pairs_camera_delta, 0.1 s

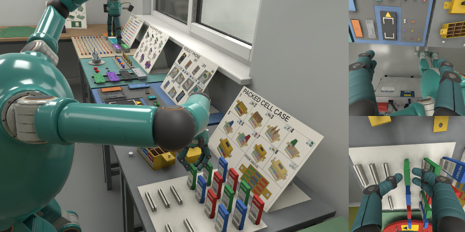R 63 170 987, -4 89 46, 92 -14 35, 19, tips 0 -18 145, 12 18 146, -12 19 146. L -253 -341 1251, -4 89 46, 38 44 -81, 126, tips 0 75 145, 12 -74 147, -12 -74 147. Base. Camera 696, 5 -88 -46

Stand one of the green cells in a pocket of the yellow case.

R: position x=+0 y=+0 z=+0 rotation rx=-0.1 ry=-0.1 rz=+0.0 grip=-7 thumb thumb_x=+0 thumb_y=+4 thumb_z=+0 index index_x=+0 index_y=-4 index_z=+0 middle middle_x=+0 middle_y=-4 middle_z=+0 | L: position x=+0 y=+0 z=+0
